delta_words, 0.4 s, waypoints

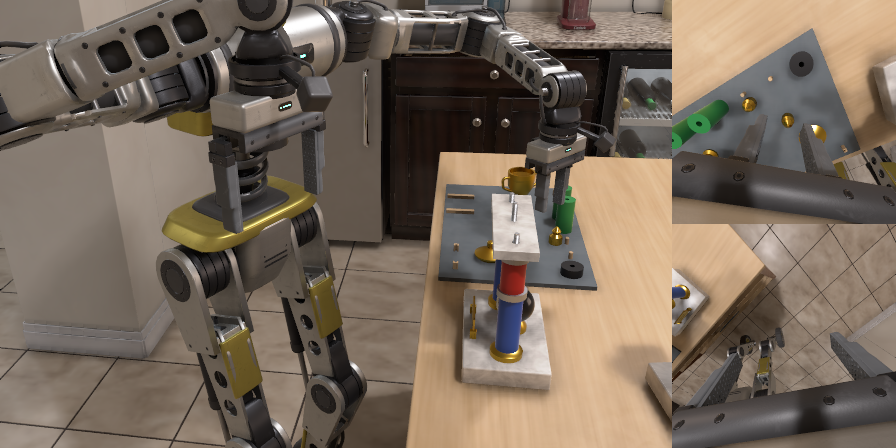R -73 302 676, 0 100 0, -65 0 -76, 110. L 379 542 1175, 0 100 0, -79 0 -61, 42. Camera 668, -1 44 90, 100 3 0

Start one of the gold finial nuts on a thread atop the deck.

R right 0 L right 37 down 65 away 54 ccw 12
